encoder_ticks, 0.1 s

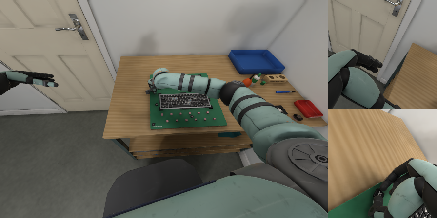R joints 63 37 -64 84 56 -70 73, 590 -88 831, 0 0 -100, 97 23 0, 5, tips 15 26 90, 15 50 91, 6 37 59. L joints 34 94 -15 131 91 -60 134, 465 241 1102, 27 -78 -57, -79 -52 33, 81, tips 13 10 103, 18 -89 104, 3 -89 105. Torso joints 248. Camera 128 -19 1359, 51 -16 -84, -26 -97 3
2768,2467,1325,3009,2690,1252,2873,5,15,26,90,15,50,91,6,37,59,2434,3120,1880,3543,3088,1370,3578,81,13,10,103,18,-89,104,3,-89,105,248

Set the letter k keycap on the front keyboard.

2773,2472,1330,3020,2701,1239,2877,0,15,29,89,15,46,90,6,37,57,2434,3120,1880,3543,3087,1371,3578,81,13,10,103,18,-89,104,3,-89,105,248
